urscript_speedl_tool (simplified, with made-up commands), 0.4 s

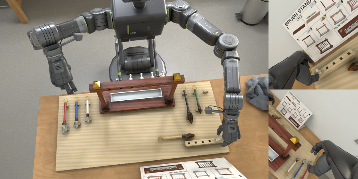R -269 766 371, 0 100 0, 28 0 -96, 40, tips 15 19 124, 24 75 125, 6 74 125, -10 40 66, -21 39 59. L 395 1001 190, 1 100 -6, -10 6 99, 20, tips 15 -23 124, 15 -71 126, 7 -44 74, -10 -40 66, -21 -39 60. Base. Camera 1090, -1 91 41, 100 2 0

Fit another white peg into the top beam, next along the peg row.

right: speedl(in_tool([0.000, 0.000, 0.000, 0.00, 0.00, 0.00]), a=5)
right: rq_move(148)
right: set_thumb([0.000, 0.000, 0.000])
right: set_index([0.000, 0.000, 0.000])
right: set_middle([0.000, 0.000, 0.000])
right: set_ring([0.000, 0.000, 0.000])
right: set_little([0.000, 0.000, 0.000])
left: speedl(in_tool([0.002, 0.005, 0.054, 0.00, 0.00, 0.00]), a=5)
left: rq_move(225)
left: set_thumb([0.000, -0.012, 0.000])
left: set_index([0.000, 0.017, 0.000])
left: set_middle([0.000, 0.000, 0.000])
left: set_ring([0.000, 0.000, 0.000])
left: set_little([0.000, 0.000, 0.000])
set_base([0.000, 0.000, 0.000])
